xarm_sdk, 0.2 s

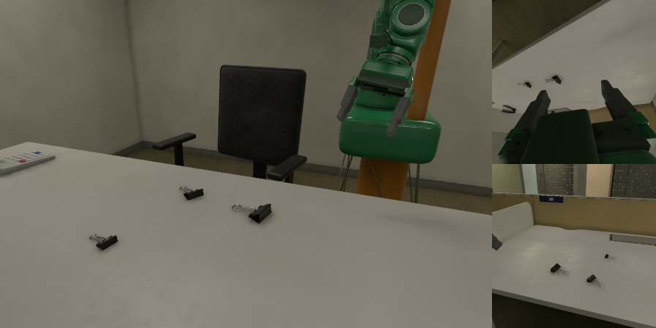R 97 536 929, 26 45 -86, -94 33 -12, 94. Camera 109 1217 1084, 32 -87 -37, -94 -35 1
arm.set_servo_cartesian([96.5, 535.5, 929.0, -172.2, 30.3, -105.4])
arm.set_gripper_position(850)

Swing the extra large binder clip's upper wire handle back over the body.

pass
